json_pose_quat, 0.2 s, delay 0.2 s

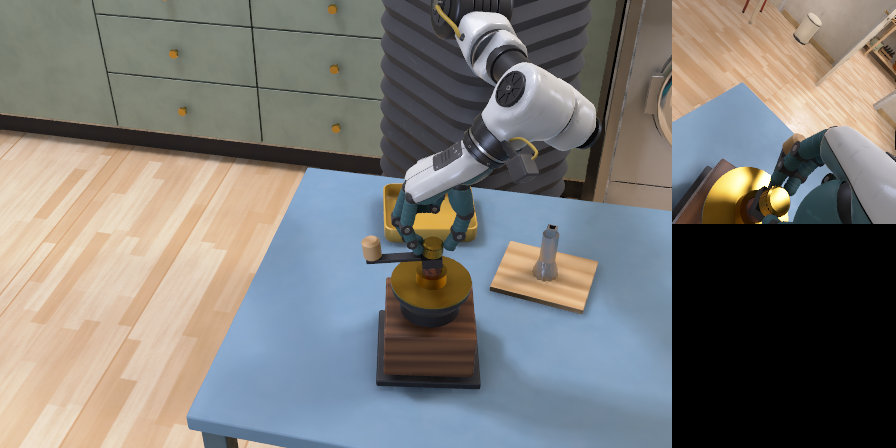R 507 -535 197, 1 0 -100, -57 -82 0, 25, tips 15 26 124, 24 66 125, 6 66 125, -10 41 66, -22 39 60. Base. Camera 1186 -1091 902, -68 41 -61, 54 84 -3
{"arm": {"position": [0.507, -0.535, 0.197], "rotation": [0.001, 0.954, -0.300, 0.004], "gripper": 0.025, "thumb": [0.015, 0.026, 0.124], "index": [0.024, 0.066, 0.125], "middle": [0.006, 0.066, 0.125], "ring": [-0.010, 0.041, 0.066], "little": [-0.022, 0.039, 0.060]}, "base": [0.000, 0.000, 0.000]}

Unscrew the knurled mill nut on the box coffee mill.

{"arm": {"position": [0.506, -0.535, 0.198], "rotation": [0.001, 0.947, -0.321, 0.001], "gripper": 0.020, "thumb": [0.015, 0.028, 0.124], "index": [0.024, 0.064, 0.125], "middle": [0.006, 0.059, 0.125], "little": [-0.021, 0.039, 0.060]}}
